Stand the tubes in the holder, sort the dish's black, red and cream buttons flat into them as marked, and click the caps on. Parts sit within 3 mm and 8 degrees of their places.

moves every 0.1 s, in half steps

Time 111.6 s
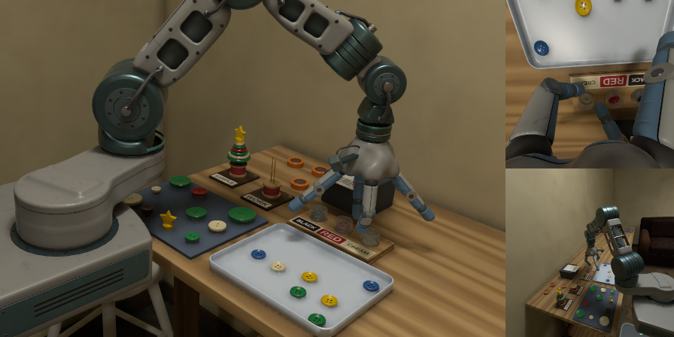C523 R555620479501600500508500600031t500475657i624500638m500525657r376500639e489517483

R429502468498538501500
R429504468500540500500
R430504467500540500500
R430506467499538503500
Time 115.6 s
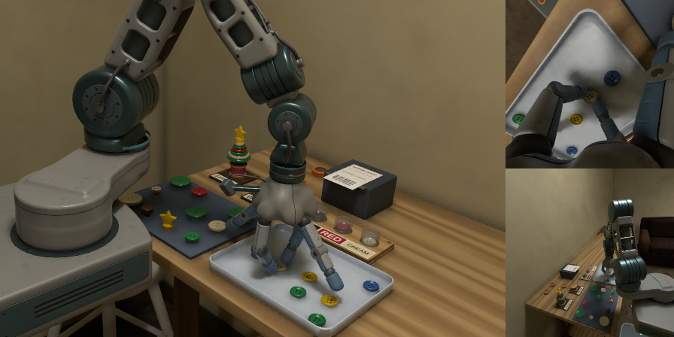C523 R519633461500600500571500571016t500483657i624500638m500518657r376500639e471510477

R498504504t500506497i498500502m500489495r502500502
Rm500493497
Rt500504500i498500502m500495499r502500502
Rt500504499i498500502m500493498
R498504504t500505498m500492496r502500501
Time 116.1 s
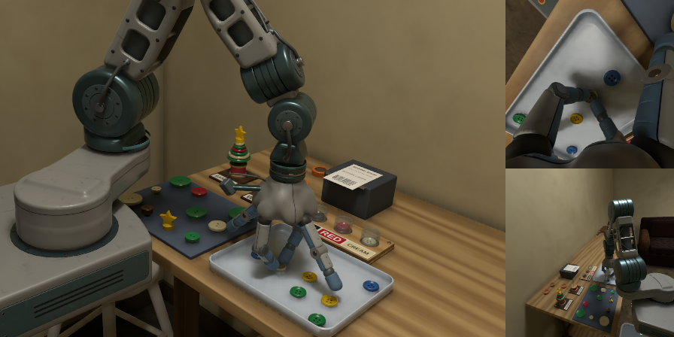C523 R519632461500600500571500571008t500486656i621500641m500514656r379500641e471510477

Rm500491495r502500501
R498504504t500506497i499500501m500490495r502500502
Rt500507496m500489494r504500504
Rt500508496i499500501m500487493
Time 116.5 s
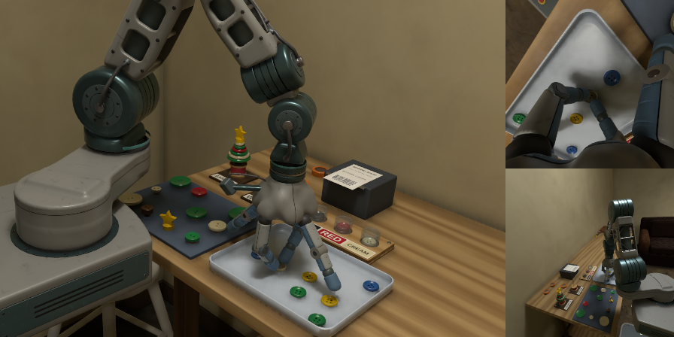C523 R519632461500600500571500571008t500486656i620500642m500514656r382500644e471510477

R497502502i499500501m500486493r502500501
Rt500509495m500485492r499500499
R498504504t500510495i499500501m500484491
Rt500511494m500483490
Ri499500501m500482489
R498502504t500512493m500481488
Rt500513493i499500501m500480488
Rt500514492m500479487r501500500
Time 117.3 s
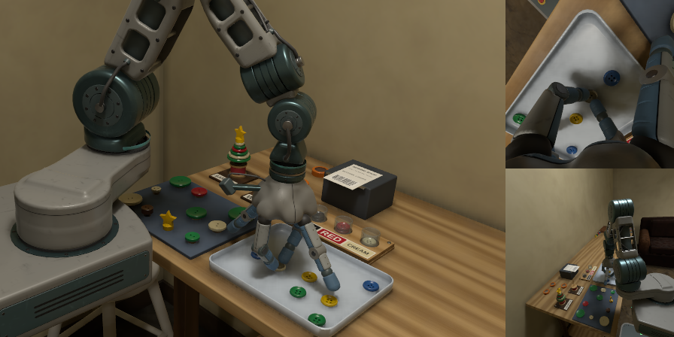C523 R519632461500600500571500571008t500486656i618500644m500514656r382500644e471510477

Ri499500501m500478486r501500501
Rt500515491m500476485r502500501
Rt500516491i499500501m500475484r505500503
hold
Rt500517489i499500501m500473482r506500504
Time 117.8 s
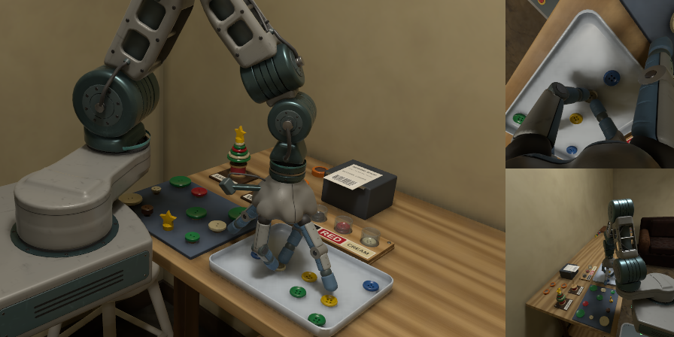C523 R519632461500600500571500571008t500486656i617500645m500514656r387500647e471510477

R499498503t500518489i498500501m500472481r505500503
R499494503t500519488i498500502m500471480r505500503
R498486504i497500502m500470479r505500503
R498468504t500520488i494500504m500469478r504500503
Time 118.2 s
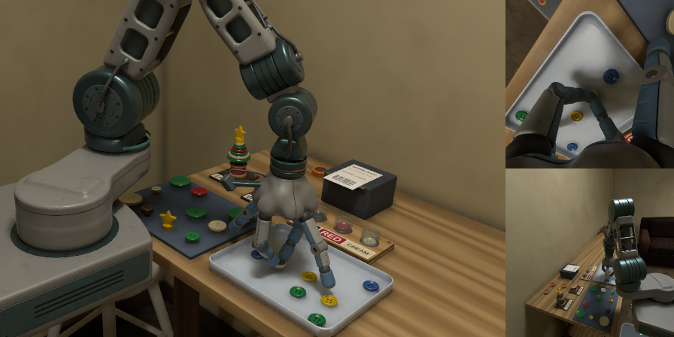C523 R519630461500600500571500571008t500487656i614500647m500514656r393500650e469509477

R501448504500496500500t500520487m500468477r504500503
R511428509500488500500t500521486i494500504m500467476r505500503
R527420518500478500500i493500504r506500503
R552434531500474500500i493500504
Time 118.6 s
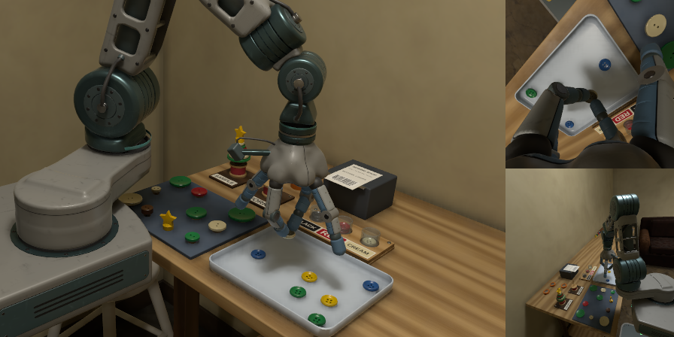C523 R523614463500600500563500578008t500487655i606500652m500514656r399500654e461506479

R573454541500472500500m500467476r504500502
R586478546498472501500t500520487i495500503
R588494550500474500500
R588502550500474500500
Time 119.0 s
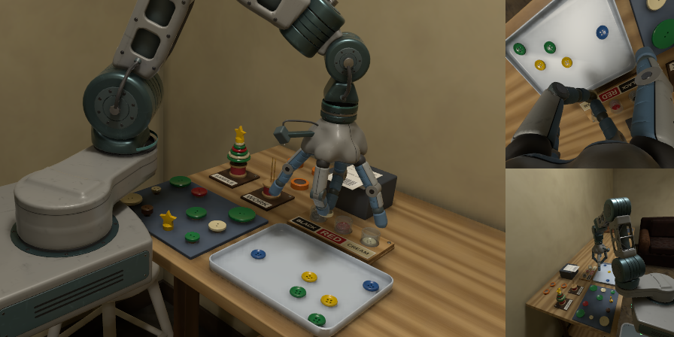C523 R541610472500600500546500589008t500487655i601500655m500514656r402500655e471508481

R587504548500474500500
R584504547501474497500
R580504545501476497500
R566502538501480497500
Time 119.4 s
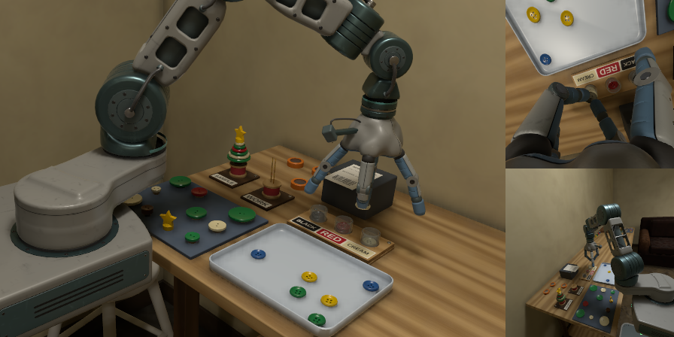C523 R559610481500600499529501596008t500487655i600500655m500514656r402500655e486514483

R549502530502484499500
R525502517
R507502507
hold
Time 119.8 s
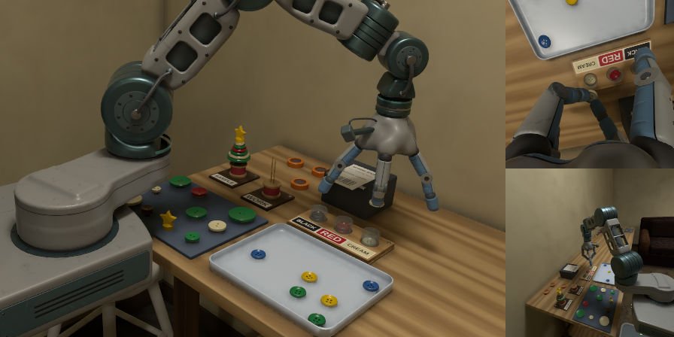C523 R564610484500600500524500597008t500487655i600500655m500514656r402500655e492517483

hold
hold
R497526502
R497548502
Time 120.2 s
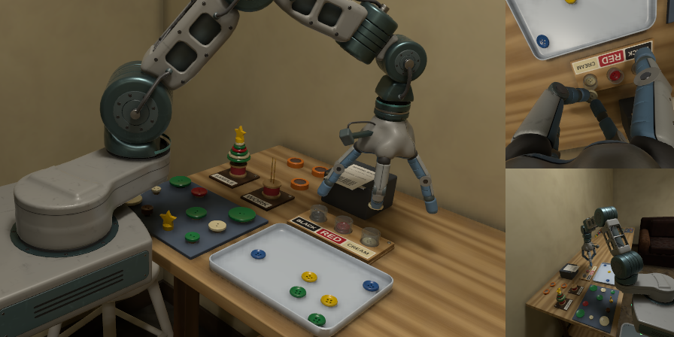C523 R564613484500600500524500597008t500487655i600500655m500514656r402500655e492517483

R497562502
R497560502
R497548502
R497532502
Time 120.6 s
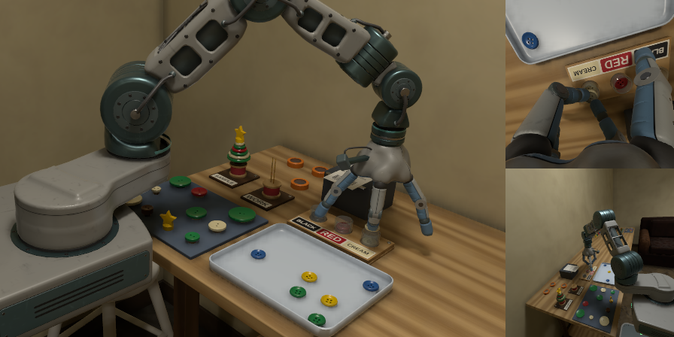C523 R564624484500600500524500597008t500487655i600500655m500514656r402500655e496521484

R497518502
hold
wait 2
Rt500517489i502500498m500471479r498500499
Rt500506495i511500493m500485490r488500493
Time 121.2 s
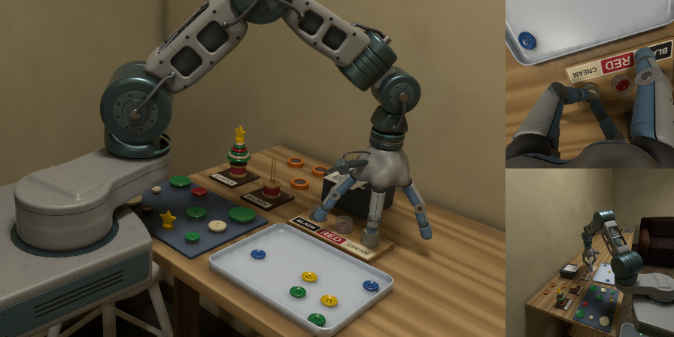C523 R564625484500600500524500597008t500487655i601500654m500514656r401500655e497522484

Rt500493501i518500488m500503499r482500488
Rt500489502i520500486m500511501r478500485
Rt500489503i515500488m500514503r484500488
Rt500493502m500510503
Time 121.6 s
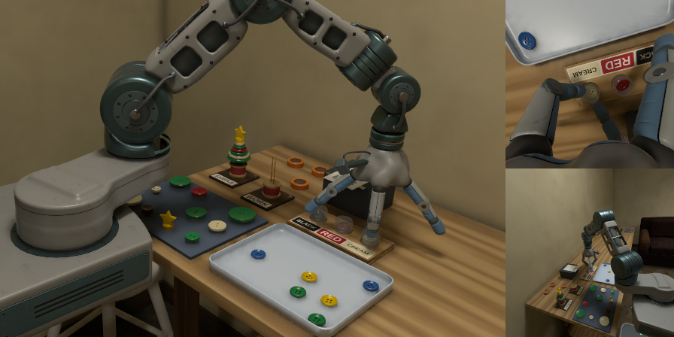C523 R564625484500600500524500597028t500476657i622500640m500523657r379500640e497522484

Rt500498501m500503501r496500496
hold
R497488502
R497462502i500500501
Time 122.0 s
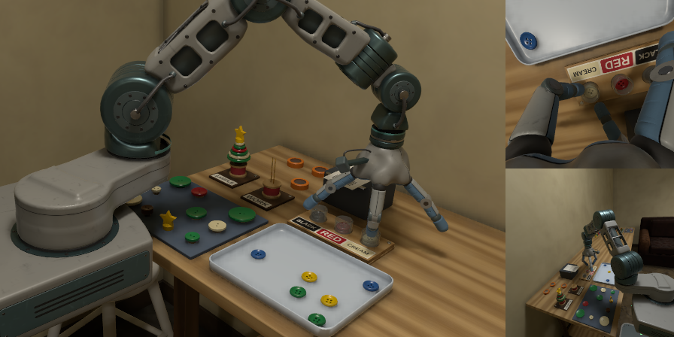C523 R564623484500600500524500597030t500475658i624500638m500525658r376500638e497521484

R497444502r500500501
R497442502
R498458504e520508480
R498480504
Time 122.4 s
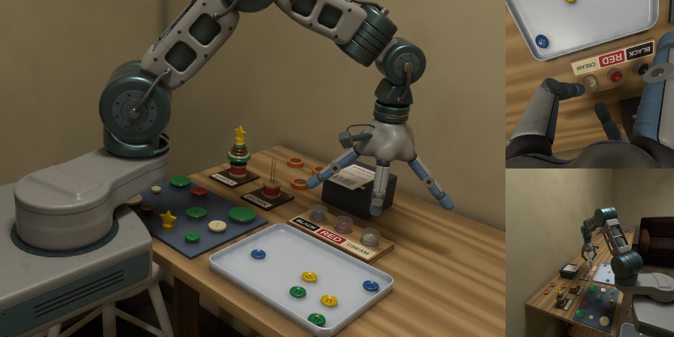C523 R564612484500600500524500597030t500475658i624500638m500524658r376500638e492518484

hold
Ri500500499
Rr500500499
hold
hold
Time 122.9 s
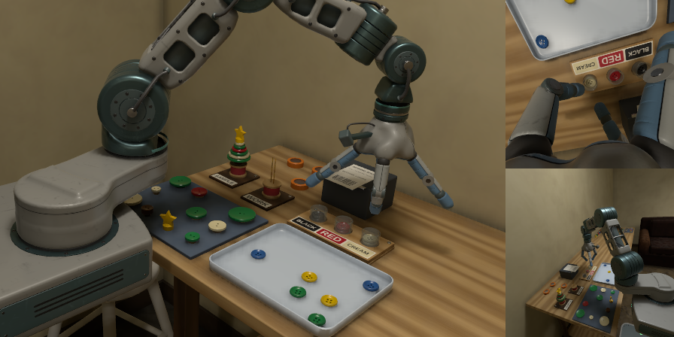C523 R564612484500600500524500597030t500475658i624500638m500524658r376500638e492518484

hold
R495504503
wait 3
Rt500497501i499500501m500503501r501500501
Rt500480505i492500506m500520505r508500506
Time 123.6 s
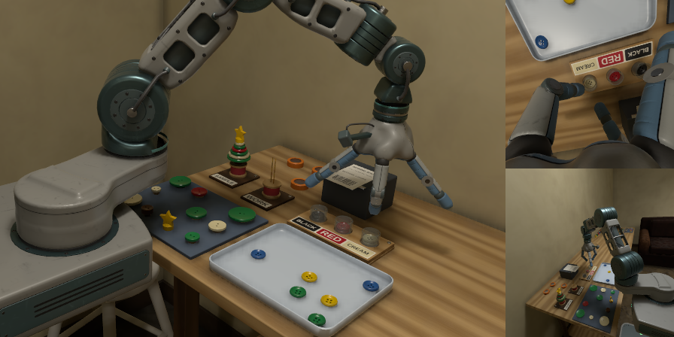C523 R564612484500600500524500597031t500475658i624500638m500525658r376500638e492518484

Rt500456506i481500514m500545506r519500514
Rt500444500i474500516m500559500r526500516
Rt500452494i477500513m500551495r523500513
hold
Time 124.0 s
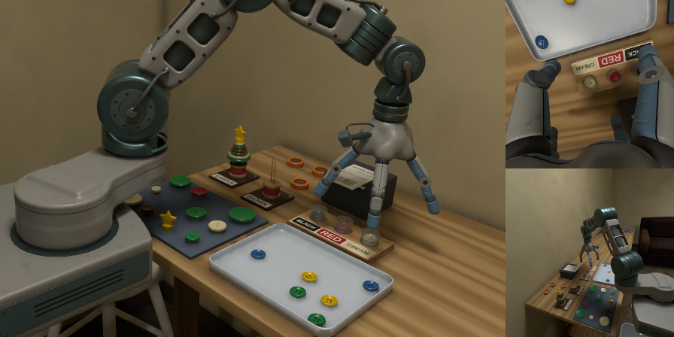C523 R564612484500600500524500597142t500418661i600500654m500579662r400500654e492518484

hold
hold
hold
R496476508500496500500t500512500i487500500m500489499r513500500
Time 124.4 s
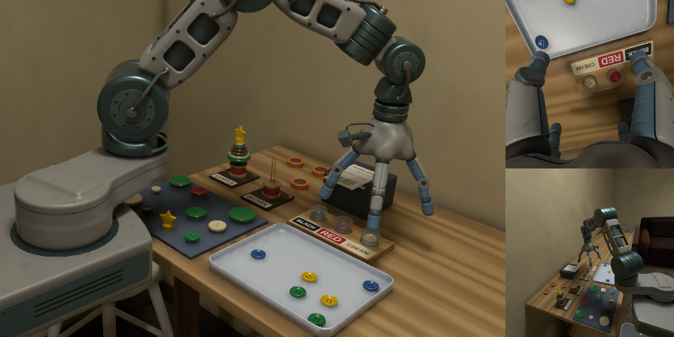C523 R564612484500600500524500597160t500407657i594500657m500593658r406500657e492518484

R491450518500494500500
R479446548500494500500t500511500i488500500m500489500r512500500
R465460578498494501500t500511500i489500500m500489500r511500500
R459478597498492501500t500511500i488500500m500488500r512500500
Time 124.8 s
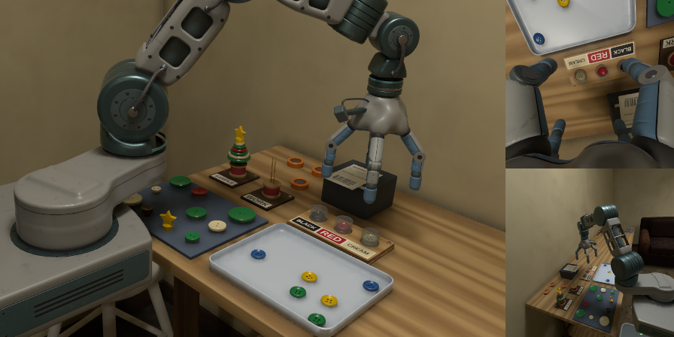C523 R560602493500600500520500598139t500422658i579500658m500580658r421500658e486515487

R455494602500492500500t500511500i489500500m500489500r511500500
R454502600500492500500t500511500i489500500m500489500r511500500
R455504602500490500500t500511500i489500500m500489500r511500500
R455504602500490500500t500511500i489500500m500489500r511500500
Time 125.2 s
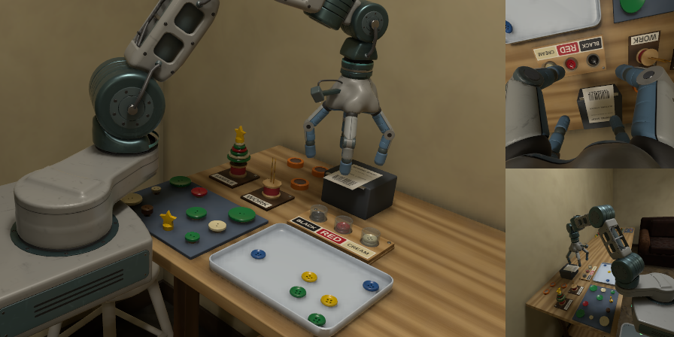C523 R551601514500600499514501599111t500436658i566500658m500566658r434500658e480515496

R455504602500492500500t500511500i489500500m500489500r511500500
R455504602500492500500t500512500i488500500m500489500r512500500
R455510602500492500500t500512500i488500500m500488500r512500500
R458524595501492502500t500512500i488500500m500488500r512500500
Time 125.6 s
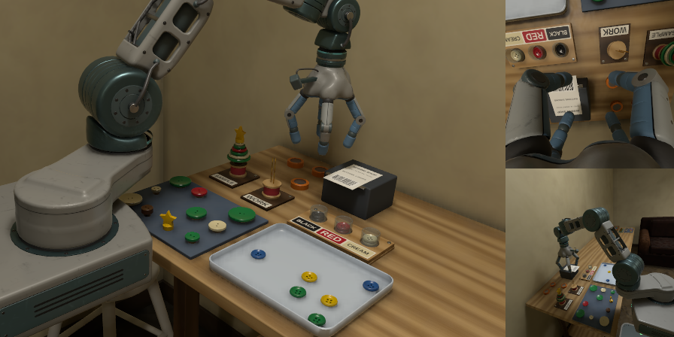C523 R542601535501600499507501600083t500451658i552500658m500553658r448500658e477517505

R461542586501492502500t500506500i488500500m500488500r512500500e523528523
R473568564502492499500t500506500i494500500m500494500r506500500e527532518
R483584543502492499500i494500500m500494500r506500500e533532510
R492582520500494500500t500505498i494500498m500494498r506500498
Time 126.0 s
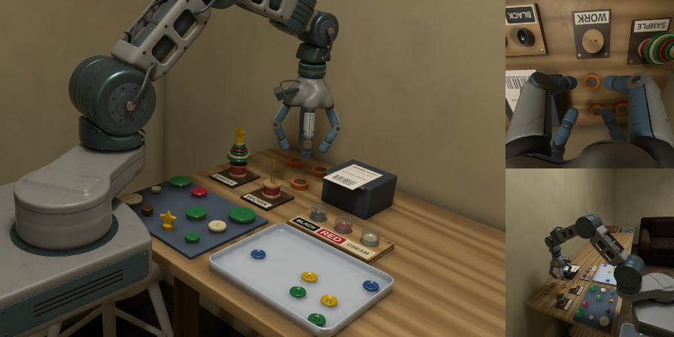C523 R536614549500600499502501600064t500460658i542500658m500543658r458500658e477523514

R499564506500496500500t500512496i483500495m500482495r517500495
R498538501502498499500t500499500i499500500m500499500r501500500
Rt500496501m500503501
Rt500494502
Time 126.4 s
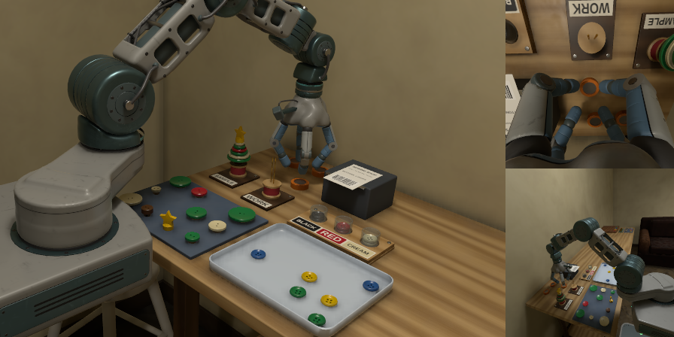C523 R535622549500600500500500600055t500462657i536500657m500536657r464500657e479526515

hold
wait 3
R501502502
hold
hold
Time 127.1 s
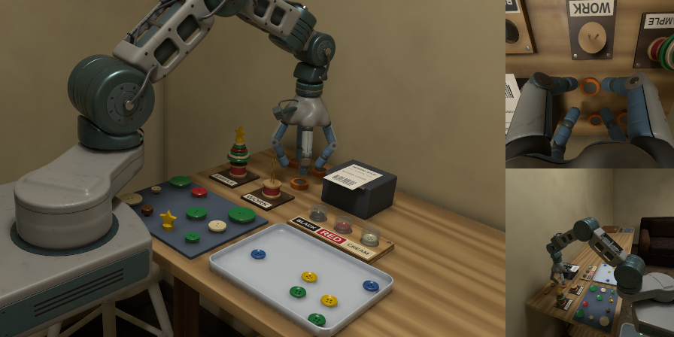C523 R536622549500600500500500600060t500461657i539500657m500539657r461500657e479526515

hold
R499522503500492500500t500503499i496500499m500497499r504500499
R499540503500486500500t500510497i484500495m500485495r516500495
R499550503498488501500t500503499i494500499m500495499r506500499
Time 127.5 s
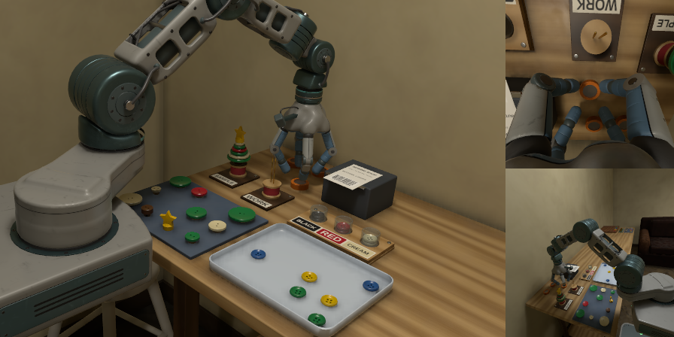C523 R536627549500600500494500600047t500466656i531500655m500532655r469500655e480527516

R499546503500492500500t500511497i483500494m500483495r517500494
R499540503t500497502i507500503m500505503r493500503
R498528501500498500500
R499516503
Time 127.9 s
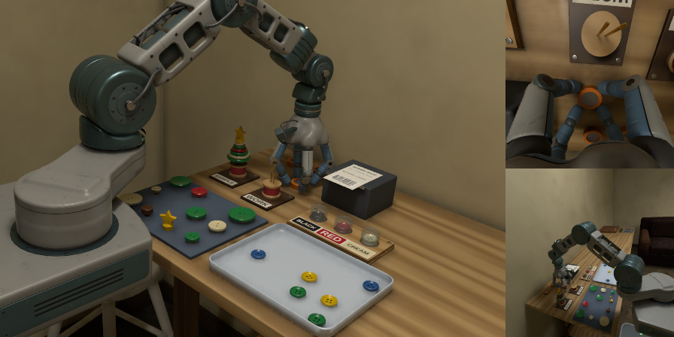C523 R536634549500600500491500600048t500465657i533500657m500533657r467500657e482531517

Rm500506502
Ri502500500m500502500r498500500
Rm500501500
hold
Rt500505500i495500500m500495500r505500500
hold
